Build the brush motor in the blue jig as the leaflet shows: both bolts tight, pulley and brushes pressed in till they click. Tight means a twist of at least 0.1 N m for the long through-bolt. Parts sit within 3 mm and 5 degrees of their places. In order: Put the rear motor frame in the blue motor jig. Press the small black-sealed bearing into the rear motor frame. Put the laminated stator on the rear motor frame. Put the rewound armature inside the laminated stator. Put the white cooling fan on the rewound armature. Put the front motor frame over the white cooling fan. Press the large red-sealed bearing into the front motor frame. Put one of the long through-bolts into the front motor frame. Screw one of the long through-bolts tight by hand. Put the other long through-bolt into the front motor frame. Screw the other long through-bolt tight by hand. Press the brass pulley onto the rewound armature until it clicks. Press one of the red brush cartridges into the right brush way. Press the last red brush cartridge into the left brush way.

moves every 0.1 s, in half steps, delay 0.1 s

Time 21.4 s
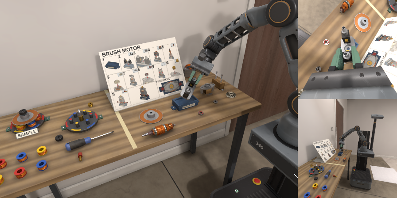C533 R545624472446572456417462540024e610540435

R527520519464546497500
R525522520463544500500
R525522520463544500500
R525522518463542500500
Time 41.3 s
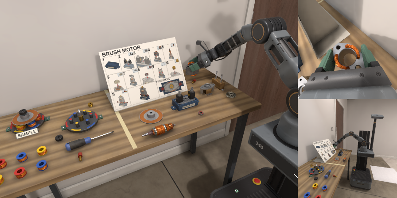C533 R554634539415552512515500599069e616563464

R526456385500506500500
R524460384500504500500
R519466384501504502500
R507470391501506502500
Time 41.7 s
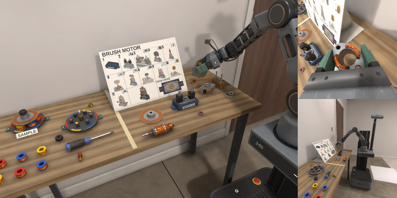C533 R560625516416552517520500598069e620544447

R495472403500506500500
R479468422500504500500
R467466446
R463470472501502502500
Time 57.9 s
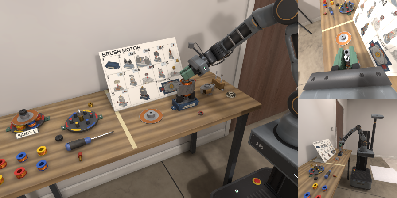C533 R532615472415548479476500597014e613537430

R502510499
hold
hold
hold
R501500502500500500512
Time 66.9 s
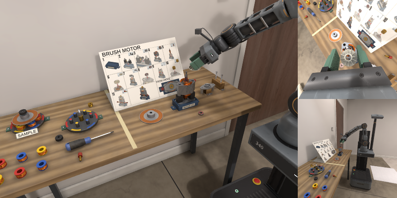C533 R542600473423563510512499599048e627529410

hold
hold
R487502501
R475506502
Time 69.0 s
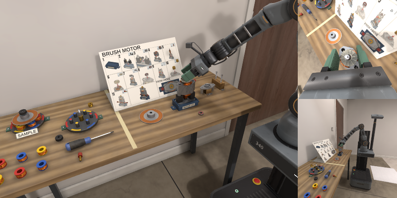C533 R534615473422563509511500599048e617532420

hold
R500504500
hold
R500504500499500498512
hold
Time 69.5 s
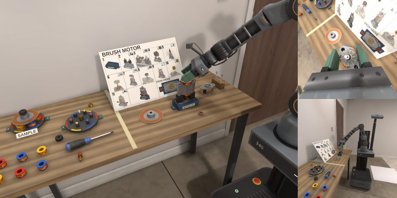C533 R534615473422562509511500599048e617532420

hold
hold
hold
hold
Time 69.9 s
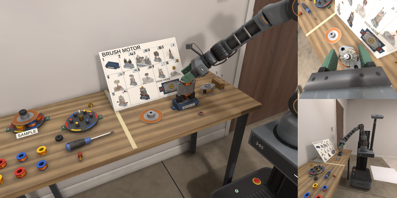C533 R534616473423563508511500599060e617532420

hold
hold
R506484500
R515470500500500500497
R529458503
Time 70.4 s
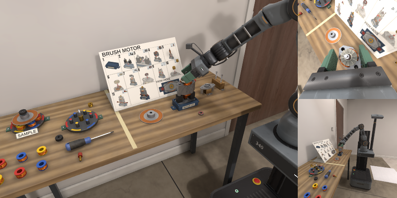C533 R534615473423563508511500599060e618532419

R541458509499502503500
R554474527501506502500
R567500546501508502500
R580522562501510502500
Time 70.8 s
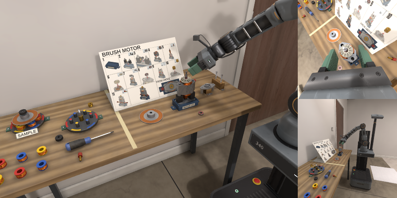C533 R543607476422562510513500599057e624530415

R586538568499510503500
R586552566499512503500
R577566561501512502500
R564574551501512502500
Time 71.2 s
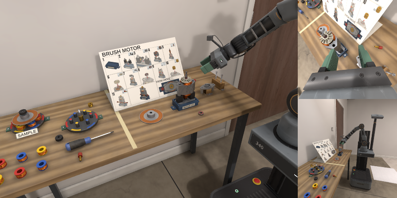C533 R560614490422561516520500598057e625531421

R551574540501510502500
R534560525501508502500
R519540514
R507520508
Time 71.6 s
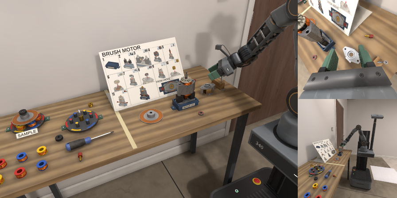C533 R571629499422559521527500596057e625536434

hold
hold
hold
hold
R494510500500502500500
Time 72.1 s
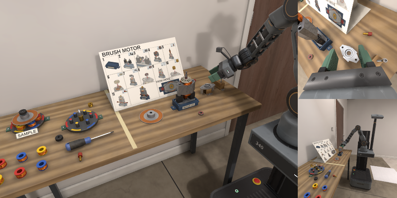C533 R572631500422559522527500596057e625537437

R487520501
R483530501
R482532503
R484530504
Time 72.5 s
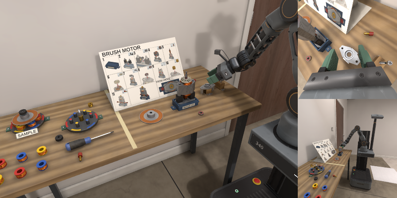C533 R570635500423559523528500596057e623539439

R488522503
R493516503502502499500
R496512502
R498506501
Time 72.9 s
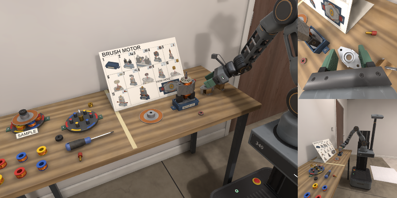C533 R567640501423559523529500596057e620542443

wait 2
R500500500500500500460
R500500500500500500460
R500500500500500500460
hold
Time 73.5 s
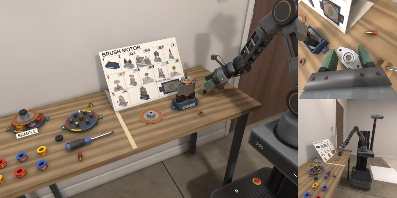C533 R567641501423559524529499596057e620542444

R500500500500500500460
R500500500500500500460
R500500500500500500464
hold
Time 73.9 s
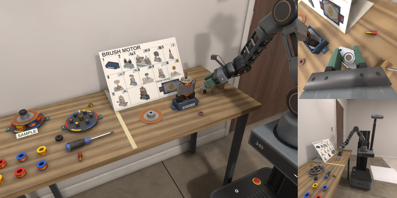C533 R567641501423559524529499596035e620542444

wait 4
R500484500
R499464498
R497448493
R493438483
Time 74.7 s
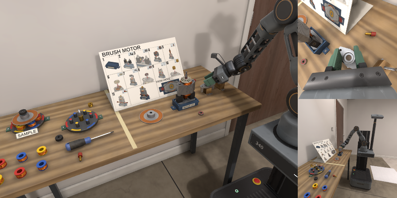C533 R567638501423559524529500596035e621540441

R485426463
R478416442
R474408431
R473406429
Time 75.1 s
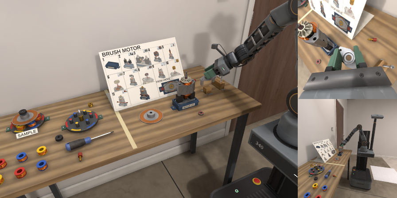C533 R564623493423559524529499596035e624533426

R474410431500500500500
R477420438
R482440456500500500500
R489462472
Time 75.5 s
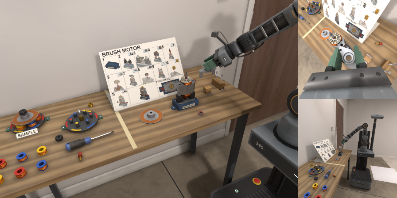C533 R559604478423559524529499596035e632529404

R495482487
R498494496
hold
hold
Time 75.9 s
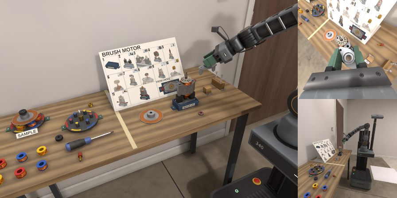C533 R558599474423559524530499596035e635529399

R483502501
R463502500
R445504499
R437504500
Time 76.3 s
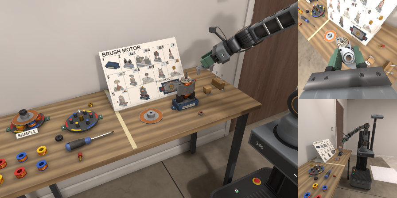C533 R554599474423559524529499596035e634528401

R433504500
R433504500
R443508498500500500500
R456512499
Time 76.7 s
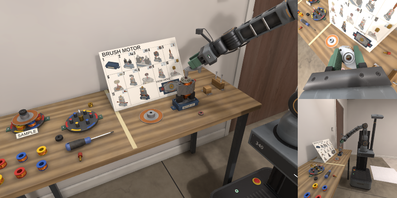C533 R540600474423559524530500596035e628529408

R477522501
R494532500
R502534499
R502528499
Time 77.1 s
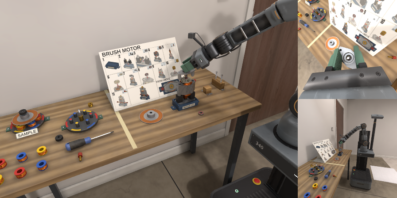C533 R534605474423559524529500596035e623530412

hold
R500504500
hold
hold
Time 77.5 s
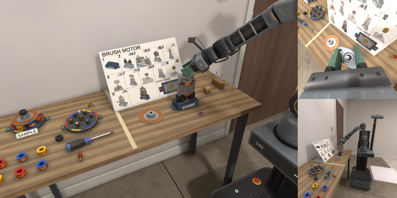C533 R534608474423559524530499596035e621530414

R500504500500498500500
R502510499
R500512500
R500512500
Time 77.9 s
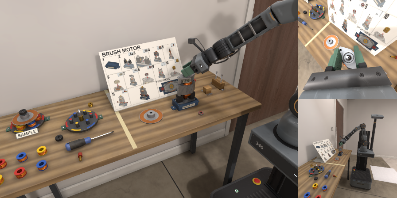C533 R534610474423559523529500596035e621530414

hold
hold
hold
R500502500499500498513
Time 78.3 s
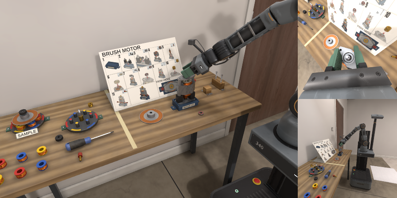C533 R534611474423559523529500596035e620531415

hold
hold
hold
hold
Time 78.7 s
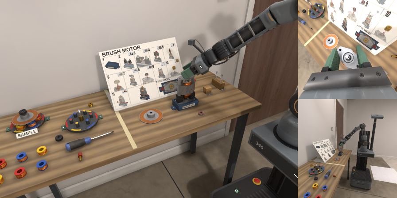C533 R534611474423560523529500596048e620531415

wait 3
R507488497
R517476493500500500497
R529468486500496500500
R536472477500490500500
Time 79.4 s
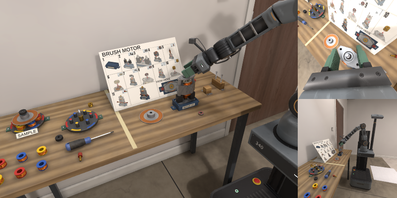C533 R536609473423560523529500596048e622530413

R545486462500480500500
R547502452500474500500
R542518455499474498500
R533532460499474498500
